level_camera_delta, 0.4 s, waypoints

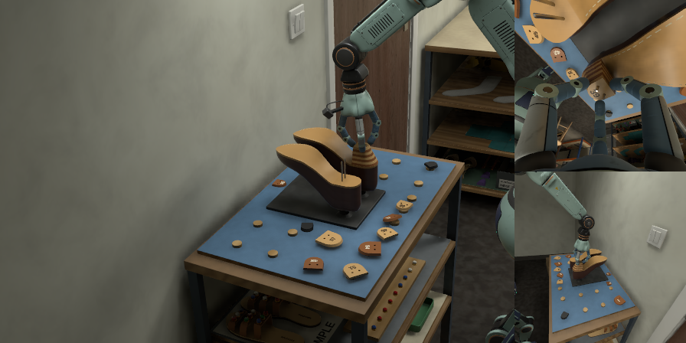R 218 821 1677, 10 99 -6, 6 5 100, 37, tips 0 -27 146, 22 12 145, -24 13 145. Base. Camera 1001, -3 47 88, 100 7 0

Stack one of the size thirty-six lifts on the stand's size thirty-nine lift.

R496478505500503500505t500498501i503502502m499501501 B500500500
